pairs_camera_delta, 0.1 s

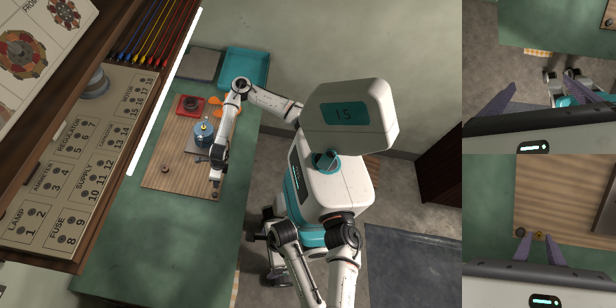R -66 132 1355, -6 54 84, 17 -83 54, 35. L 127 353 1000, -6 54 84, -9 -84 53, 128. Base. Camera 2103, 6 -54 -84

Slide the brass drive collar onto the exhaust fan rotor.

R: position x=-1 y=+7 z=+12 rotation rx=+0.0 ry=+0.1 rz=+0.1 | L: position x=+0 y=+0 z=+0 | base forward=+0 left=+0 turn_left=+0.0
